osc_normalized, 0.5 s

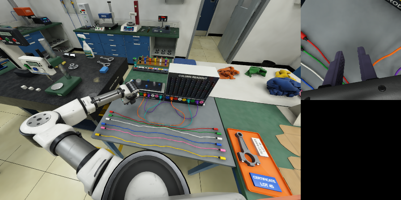R 754 112 108, 36 23 -91, 53 -85 0, 24. Base. Camera 249 -6 679, 67 -5 -74, -8 -100 0

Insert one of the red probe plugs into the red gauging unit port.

[-0.089, 0.669, -0.108, 0.003, -0.006, 0.543, 0.56, 0.000, 0.000, 0.000]
